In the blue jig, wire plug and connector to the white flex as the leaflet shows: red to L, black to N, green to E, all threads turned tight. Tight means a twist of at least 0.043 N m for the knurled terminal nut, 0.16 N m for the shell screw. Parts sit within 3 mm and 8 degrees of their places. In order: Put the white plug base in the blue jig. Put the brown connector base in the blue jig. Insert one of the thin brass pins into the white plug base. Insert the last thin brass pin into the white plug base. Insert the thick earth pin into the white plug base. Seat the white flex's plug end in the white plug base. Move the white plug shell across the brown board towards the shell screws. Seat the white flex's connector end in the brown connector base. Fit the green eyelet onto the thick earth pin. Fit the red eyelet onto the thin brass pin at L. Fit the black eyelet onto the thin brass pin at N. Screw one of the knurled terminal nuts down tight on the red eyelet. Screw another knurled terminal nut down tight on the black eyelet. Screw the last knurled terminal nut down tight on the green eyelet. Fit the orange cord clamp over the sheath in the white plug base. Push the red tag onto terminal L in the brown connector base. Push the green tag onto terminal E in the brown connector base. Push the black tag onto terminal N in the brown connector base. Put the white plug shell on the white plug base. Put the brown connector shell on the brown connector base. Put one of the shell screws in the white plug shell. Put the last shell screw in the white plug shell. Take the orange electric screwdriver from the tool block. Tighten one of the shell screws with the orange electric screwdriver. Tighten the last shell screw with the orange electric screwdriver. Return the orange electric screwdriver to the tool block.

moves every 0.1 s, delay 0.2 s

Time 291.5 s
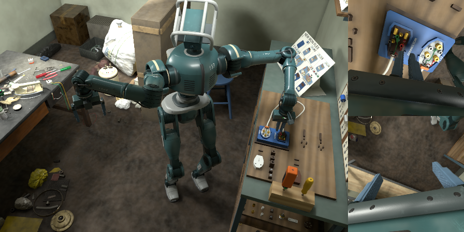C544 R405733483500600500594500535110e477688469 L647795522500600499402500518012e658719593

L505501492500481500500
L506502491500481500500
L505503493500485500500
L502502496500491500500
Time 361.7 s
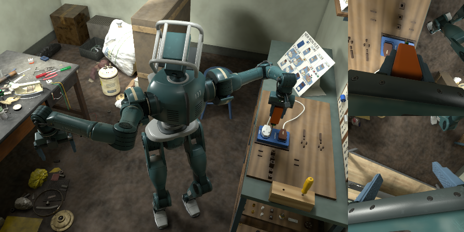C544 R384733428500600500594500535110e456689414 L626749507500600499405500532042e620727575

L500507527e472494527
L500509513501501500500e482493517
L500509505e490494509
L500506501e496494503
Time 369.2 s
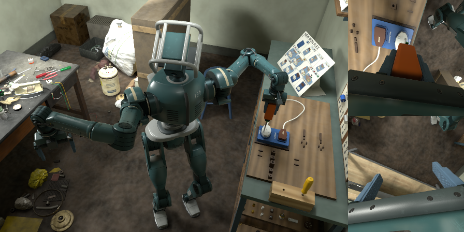C544 R383733428501600500594500535110e456689414 L625760520499600500405499531042e604718590

L501504500
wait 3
L501501500
L501500500500502499500e498494501
L501499500500499499500e497489502
L501499499500497499500e498490502
L501498499500497499500e499493501
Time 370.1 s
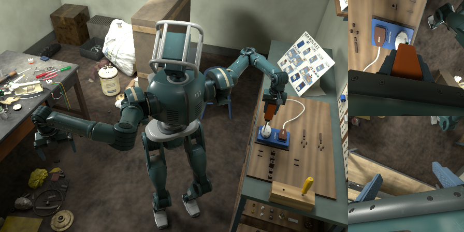C544 R384733428500600500594500535110e456689414 L625760520499600500405499530042e603716590

L501496500e500498500
L500491500
L500488500
L500487500
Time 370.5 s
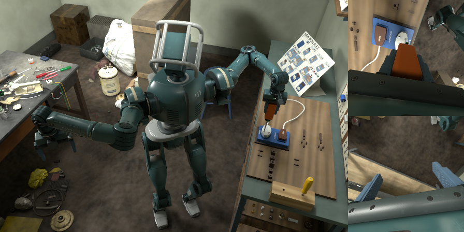C544 R384733428500600500594500535110e456689414 L626757519500600500404500527042e603715590

L500489501e499494501
L499493500e499494501
Le500497500
hold
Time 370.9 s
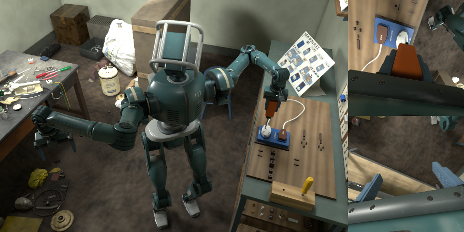C544 R384733428500600500594500535110e456689414 L626754520500600500404500527042e604713590

L500499500
L501499500
L507497497500502500500
L513495495500504500500e508493493
L516496494500504500500e507489494
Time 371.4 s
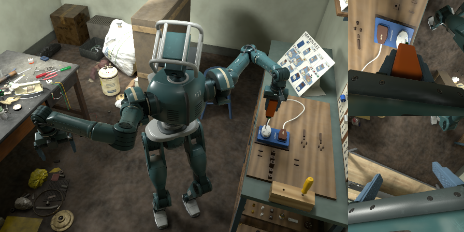C544 R384733428500600500594500535110e456689414 L627754519500600500404500528042e604713589

L513498495500503500500e506490494
L507499497
hold
hold
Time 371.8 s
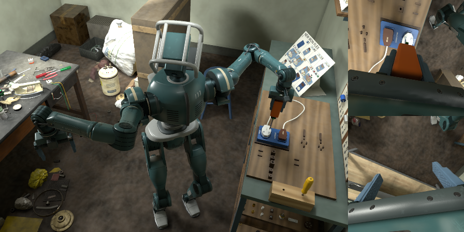C544 R384733428500600500594500535110e456689414 L632753517500600500405500532042e607709587

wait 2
L499501502500501500500
L499504503499501500500
L499506502
L499507501
